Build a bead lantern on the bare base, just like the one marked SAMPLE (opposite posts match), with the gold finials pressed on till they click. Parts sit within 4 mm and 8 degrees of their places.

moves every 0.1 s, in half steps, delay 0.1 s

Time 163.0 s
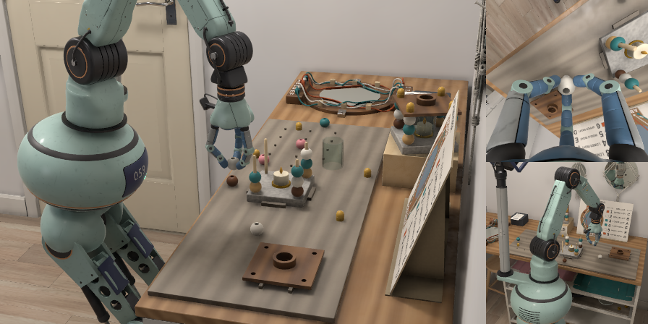C525 R491670638500600499597500523023t500480646i517509645m483509645e441549677

R541494600
R539498589
R533500573
R521500550
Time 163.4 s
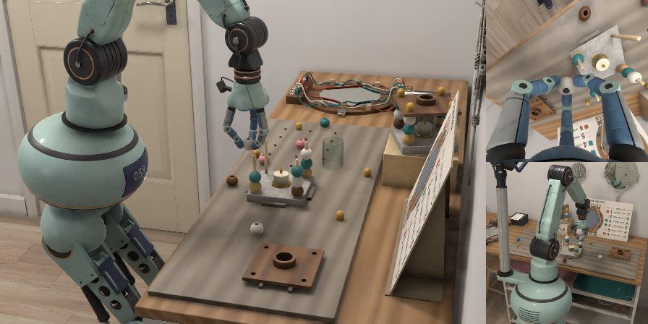C525 R498670654500600500597500523023t500480646i517509645m483509645e441548684

R512500527
hold
R502500502
hold
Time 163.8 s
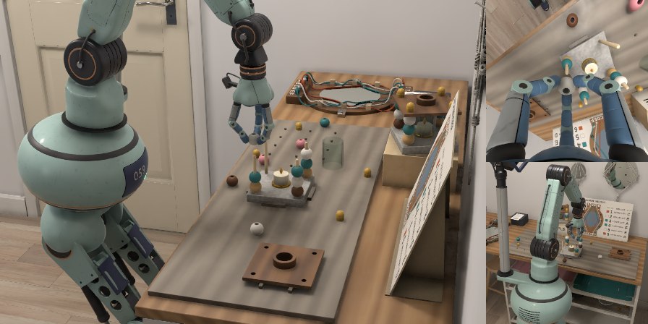C525 R500670658500600500597500523023t500480646i517509645m483509645e442548685

hold
hold
R500516500
R500530500
R500536500t500511495i488493494m512491493
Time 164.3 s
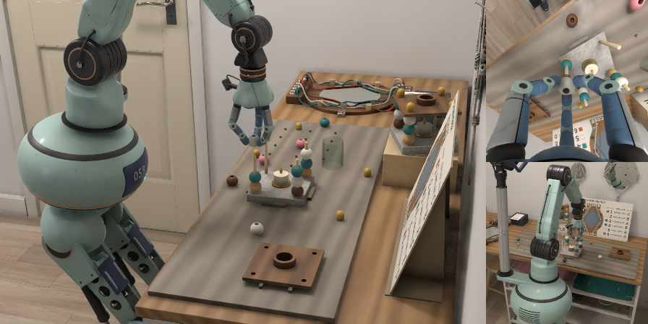C525 R500673658500600501597500523023t500480646i517509645m483509645e444549684

R500534500
R500528500
R500526500
R500538500
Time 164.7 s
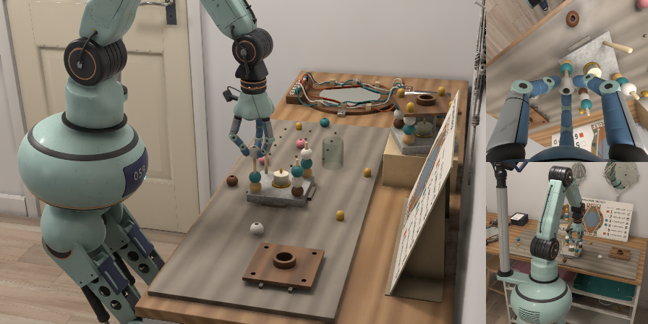C525 R500681658500600501597500523023t500480645i517510645m483509645e448551682

R500548500
R500540500
R500524500t500508496i491494495m509494495
R500510500t500503499i497498499m503498499
